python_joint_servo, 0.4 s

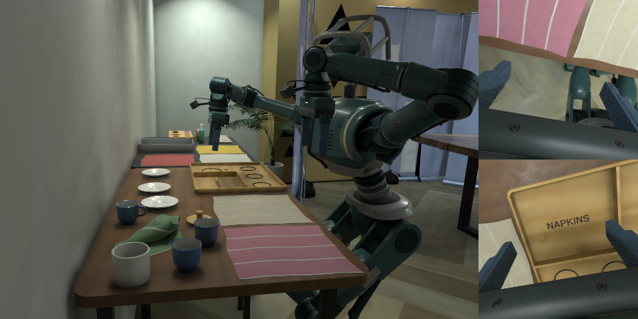R joints 106 32 -88 95 -81 96 -117, 480 -119 960, 11 0 -99, 1 -100 0, 110. L joints 5 113 29 126 -51 101 -135, 272 315 1031, 0 0 -100, 0 -100 0, 110. Torso joints 264. Base. Camera 617 1186 1185, -17 -96 -21, -98 17 2
right.servo_j([1.852, 0.565, -1.539, 1.665, -1.414, 1.674, -2.040])
right.gripper.move(0.110)
left.servo_j([0.090, 1.967, 0.505, 2.203, -0.887, 1.766, -2.353])
left.gripper.move(0.110)
torso.move(0.264)
base.move(0.000, 0.000, 0.000)

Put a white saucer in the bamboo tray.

right.servo_j([1.842, 0.705, -1.579, 1.616, -1.500, 1.617, -2.240])
left.servo_j([0.090, 1.969, 0.506, 2.202, -0.886, 1.767, -2.353])
